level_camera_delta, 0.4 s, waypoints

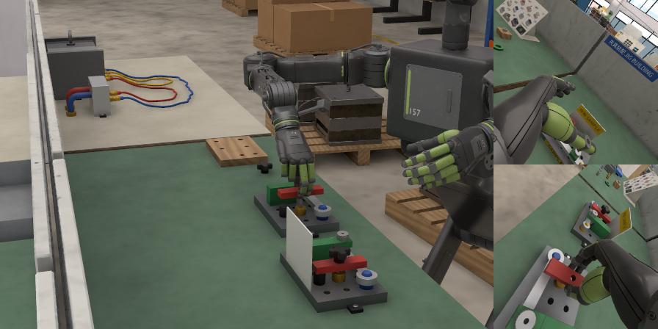R 122 623 1626, 0 100 1, 28 1 -96, 23, tips 15 26 124, 24 64 126, 7 64 126, -10 43 56, -22 42 51. L 303 446 1325, -91 32 25, 26 1 96, 96, tips 15 12 123, 21 -106 124, 4 -106 125, -13 -107 122, -28 -104 102. Base. Camera 710, 0 33 94, 100 1 0

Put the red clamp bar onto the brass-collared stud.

R500506500500500500485t501517496i499493497m500492497r500499500l500500500 L500500500500500500500 B500500500
